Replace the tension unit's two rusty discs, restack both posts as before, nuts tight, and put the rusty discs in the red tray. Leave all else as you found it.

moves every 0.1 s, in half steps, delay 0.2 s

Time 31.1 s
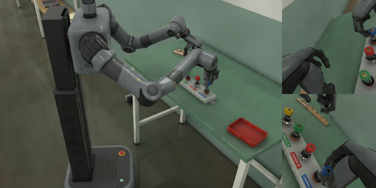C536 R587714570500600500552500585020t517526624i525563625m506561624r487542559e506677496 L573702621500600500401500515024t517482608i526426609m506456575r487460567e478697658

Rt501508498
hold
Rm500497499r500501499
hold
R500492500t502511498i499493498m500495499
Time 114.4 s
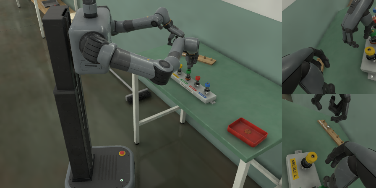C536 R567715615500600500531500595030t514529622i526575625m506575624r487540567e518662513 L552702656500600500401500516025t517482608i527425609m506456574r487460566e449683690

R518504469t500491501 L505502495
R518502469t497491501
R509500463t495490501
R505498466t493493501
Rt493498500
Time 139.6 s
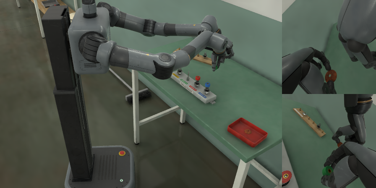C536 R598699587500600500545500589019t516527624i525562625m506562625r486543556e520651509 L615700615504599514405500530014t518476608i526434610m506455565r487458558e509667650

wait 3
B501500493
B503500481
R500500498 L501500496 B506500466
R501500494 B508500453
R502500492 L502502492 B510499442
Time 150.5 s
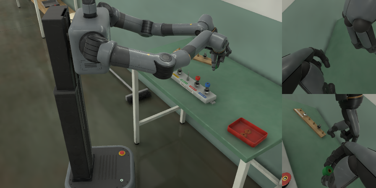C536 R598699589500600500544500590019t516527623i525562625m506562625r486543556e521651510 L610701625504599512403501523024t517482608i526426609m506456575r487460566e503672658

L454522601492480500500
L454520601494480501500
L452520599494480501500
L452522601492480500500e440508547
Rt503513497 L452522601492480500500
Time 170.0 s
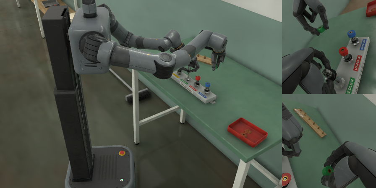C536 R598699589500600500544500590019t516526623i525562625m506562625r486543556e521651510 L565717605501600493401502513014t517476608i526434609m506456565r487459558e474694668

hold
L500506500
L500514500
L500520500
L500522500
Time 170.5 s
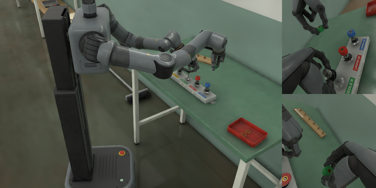C536 R598699589500600500544500590019t516526623i525562625m506562625r486543556e521651510 L565718605501600493401502513014t517476608i526434609m506456565r487459558e474694668

L500524500t501499500i500506497r500499500
L500528500
L500526500
L500518500i500504498
Lt500499500i500501500
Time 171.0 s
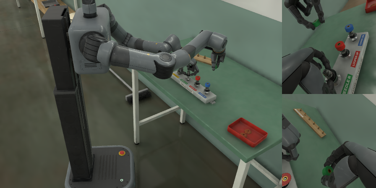C536 R598699589500600500544500590019t516526623i525562625m506562625r486543556e521651510 L565725605501600493401502513014t517476609i526434609m506456565r487458558e472696668

Lt500500499i500499500
Lt500501499i500498500
Lt500502500i500497500
Lt500504500i501495500m500500502r500501501
Rt503513497 Lt500505500i501493500m500501505r500501504
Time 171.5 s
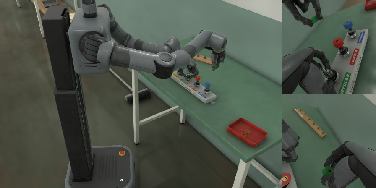C536 R598699589500600500544500590019t516526623i525562625m506562625r486543556e521651510 L565727605501600492401502513016t518477608i526433609m506456565r487458558e471696667

Lm500500506r500502506
Lm500500506r500501505
Lm500500505r500501504
Lr500500503
hold
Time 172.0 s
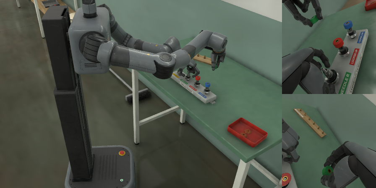C536 R598699589500600500544500590019t517526624i525562625m506562624r486543556e521651510 L565727605501600492401502513024t517482608i527425609m506456572r487460564e471696667

hold
L500482500
L500464500
L498452500
L498446502
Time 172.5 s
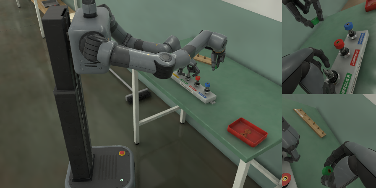C536 R598699589500600500544500590019t517526624i525562625m506562624r486543556e521651510 L565724605501600493401502513024t517482608i527425609m506456575r487460566e472696668

L496438507e520480512
L494436519
L486440548502502502500
R496500501 L477446577504502501500
R482502509500498500500 L471454594506502501500
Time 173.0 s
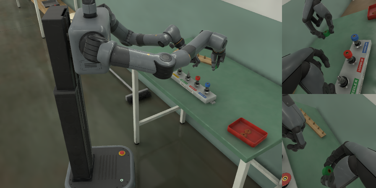C536 R598699589500600500544500590019t517526624i525562625m506562624r486543556e521651510 L565709608501600493401502513024t517482608i527425609m506456575r487460566e475692670

R462504517500496500500 L470460600
R446506526500494500500 L472462600504502501500
R435510530500492500500 L472462600506502501500
R428510533500490500500 L470462598
R428512533500492500500 L473464595504502501500
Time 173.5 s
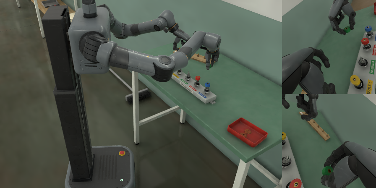C536 R589700594500600500541500591019t517526624i525562625m506562624r486543556e520653507 L558697635501600497401501514024t517482608i527425609m506456575r487460566e465686683

R430510533500492500500 L479472577
R433510532500492502500e496506491 L485480554504500501500
R442508527500492502500e497502493 L493490527
R455506520500494500500
R476504509
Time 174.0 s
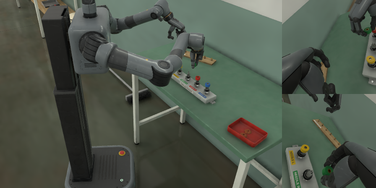C536 R570703602500600500533500594019t517526624i525562625m506562624r486543556e518656503 L552690655500600499401500515024t517482608i527425609m506456575r487460566e454681691

R493502503
hold
hold
R500512500502500500500
R500526500
R500536498502500498500
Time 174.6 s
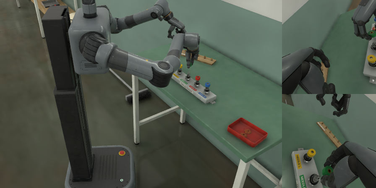C536 R566704605500600500532500595019t517526624i525562625m506562624r486543556e518657502 L552690655500600500401500515024t517482608i527425609m506456575r487460566e454680691

R500536500
R500530500
R500520500
R500516500t501513497
R498514500
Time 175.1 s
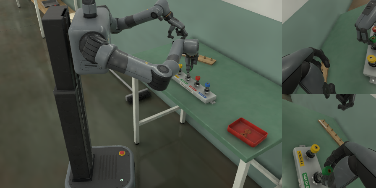C536 R566712605501600501532499595019t517526624i525562625m506562624r486543556e517661502 L552690655500600500401500515024t517482608i527425609m506456575r487460566e454680691

hold
R500502500
hold
hold
Rt501507499i500495499m500498500
Rt501500500i500499500m500499500
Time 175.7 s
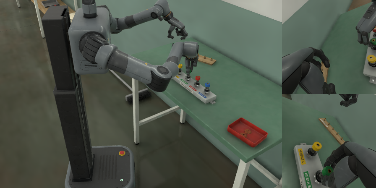C536 R566715605501600501532499595023t516524624i525563626m506563625r486543556e516662503 L552690655500600500401500515024t517482608i527425609m506456575r487460566e454680691

Rt500499500i500501500m500501500
Rt500499500i500502500m500502500
Rt500498500i500502500m500503500
Rt500498500i500503500m500503500
Rt500493500i501510500m500509500r500499504
Ri501510499m500509500r500499505
Rt500497500r500499505
Rr500499506
Rr500499505
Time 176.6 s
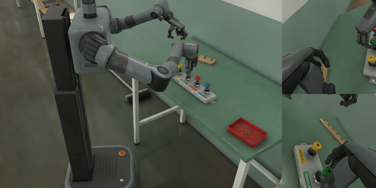C536 R566715605501600501532499595040t516518624i526574625m506574625r487541561e516662503 L552690655500600500401500515024t517482608i527425609m506456575r487460566e454680691

Rr500499504
R503500507
R508502520r500500501
R505502527
R491500527
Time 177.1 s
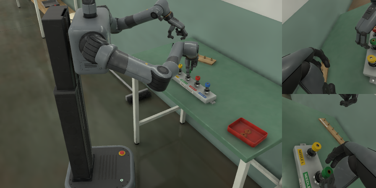C536 R567715606501600501532499595041t516518624i526575625m506574625r487540567e517662505 L552689655500600500401500515024t517482608i527425609m506456575r487460566e454680691

R486500528t501506499
R490500533t503510499
R504500531t503513499
R519500528t501516499
R529500516t498516499
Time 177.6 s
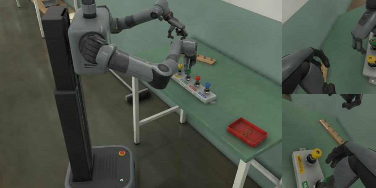C536 R565715612500600501532499595049t519509624i526575625m506574625r487540567e517663508 L552689655500600500401500515024t517482608i527425609m506456575r487460566e454680691

R537500499t495512499
R532502482t494505499
R522502472t495499500 L501498494
R509502467t496495501
R494502468t497491501
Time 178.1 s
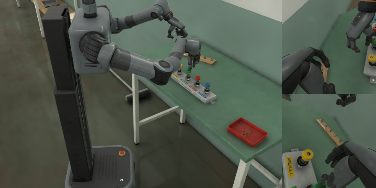C536 R571715614501600501532499595028t518530622i526575625m506574625r487540567e519662514 L552690656500600500401500515024t517482608i527425609m506456575r487460566e453680691

R480502476t499488502e496498471
R472502484t502486502
R465502499t505488502
R465502513t507492501 L495500503
R473500525t508498501
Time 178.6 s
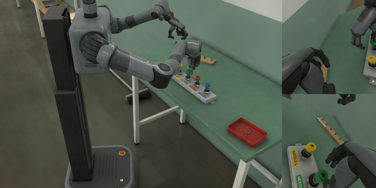C536 R570715607501600501532499595040t510519623i526575625m506574625r487540567e518661507 L552689655500600500401500515024t517482608i527425609m506456575r487460566e454680691

R487500534t507503500 L499500504
R504500533t505508500
R517500526t502512499 L500502502
R528500514t499514499
R533498498t496512499 L502500498
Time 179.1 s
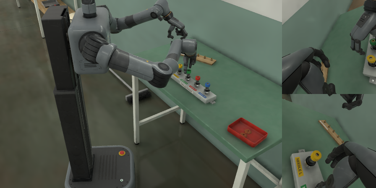C536 R565715614500600501532499595049t522509624i526575625m506574625r487540567e518662510 L552689655500600500401500515024t517482608i527425609m506456575r487460566e454680691

R534500484
R526502471t493501500
R513504464t492496501 L503500494
R497504463t493491501
R481504470t496487502
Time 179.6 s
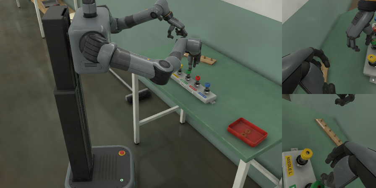C536 R572715612501600501532499595027t518531622i526575625m506574625r487540567e519661512 L552690655500600500401500515024t517482608i527425609m506456575r487460566e453680691

R471504482t499485502
R465504499t503486502
R464502515t506491501 L495498503
R475500526t507497501
R488500532t507503500 L499500506
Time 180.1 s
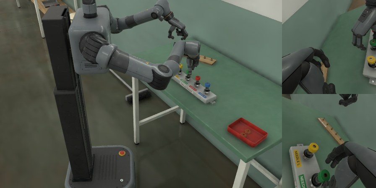C536 R567715608501600501532499595047t512511624i526575625m506574625r487540567e517663507 L552689654500600500401500515024t517482608i527425609m506456575r487460566e454680691

R504500531t506508500 L499502504
R515500527t503513500
R528500516t499515500
R535500499t496515499e507486514 L504502499
R534500484t495511499
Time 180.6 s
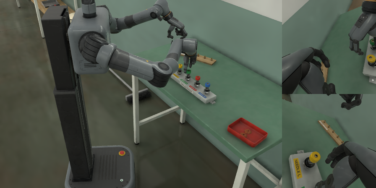C536 R567715615500600501532499595045t524513624i526575625m506574625r487540567e518663513 L551689655500600500401500515024t517482608i527425609m506456575r487460566e453680691

R526502472t493504499
R511502463t493498500 L501498494
R497504463t493493501
R483504472t496488502
R471504482t499486502
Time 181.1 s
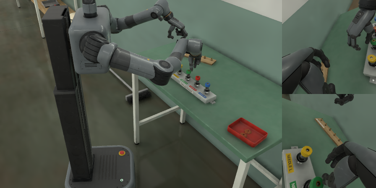C536 R572715611501600501532499595027t516532621i526575625m506574625r487540567e519661512 L552690655500600500401500515024t517482608i527425609m506456575r487460566e453680691

R468502486t503486502 L498498500
R472502478t507490501 L498498502
R482498480t507495501 L497498504
R494498489t503501500
Rt501504500
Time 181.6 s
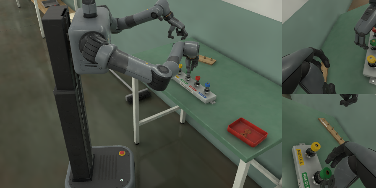C536 R566715605501600501532499595044t516514624i526575625m506574625r487540567e516662503 L552689655500600500401500515024t517482608i527425609m506456575r487460566e454680691

hold
Rt500503500
R512500500 L498500500
R536500505
R548502518
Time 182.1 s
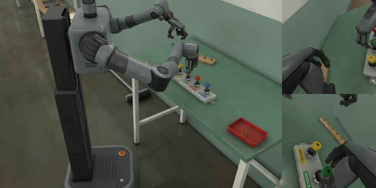C536 R566715604501600501531499595040t517518624i526575625m506574625r487540567e516662502 L552689655500600500401500515024t517482608i527425609m506456575r487460566e454680691

R542500537
R519500538
R489498522
R474500499
R477500481
